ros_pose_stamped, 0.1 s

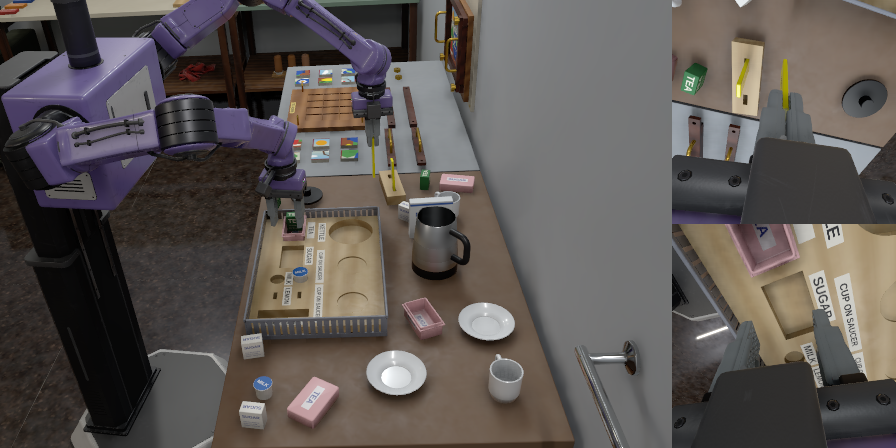R 421 35 119, 0 1 -100, 100 -4 0, 50. L 589 294 196, 0 0 -100, -97 -24 0, 5. Base. Camera 769 -1174 937, -16 82 -56, 99 16 -5
right_pose: {position: {x: 0.4214, y: 0.0351, z: 0.1191}, orientation: {x: -0.719, y: -0.695, z: -0.004, w: 0.001}}
right_gripper: {position: 0.0504}
left_pose: {position: {x: 0.5890, y: 0.2942, z: 0.1963}, orientation: {x: 0.786, y: -0.618, z: 0.002, w: 0.000}}
left_gripper: {position: 0.0051}
base: {forward: 0.0000, left: 0.0000, turn_left: 0.000}

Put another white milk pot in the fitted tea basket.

right_pose: {position: {x: 0.4278, y: -0.0364, z: 0.1137}, orientation: {x: -0.761, y: -0.649, z: 0.001, w: 0.001}}
left_pose: {position: {x: 0.5701, y: 0.2251, z: 0.2022}, orientation: {x: 0.782, y: -0.623, z: 0.002, w: 0.001}}
left_gripper: {position: 0.0065}
